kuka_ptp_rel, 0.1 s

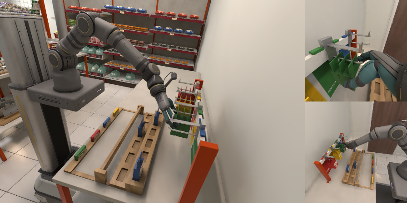R joints 11 41 6 84 98 -35 -19, 669 -162 998, 70 0 -71, 0 -100 0, 61, tips 12 2 104, 18 76 105, 4 76 105. Torso joints 574. Base. Camera 650 -632 1313, -15 86 -48, 97 23 11

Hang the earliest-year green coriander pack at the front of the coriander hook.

PTP_REL {A1 -0.09, A2 -0.18, A3 -0.14, A4 0.50, A5 -0.37, A6 0.11, A7 0.55}
GRIP(45.8)
SET_thumb({thumb_x 0.0, thumb_y 4.0, thumb_z 0.0})
SET_middle({middle_x 0.0, middle_y -4.0, middle_z 0.0})
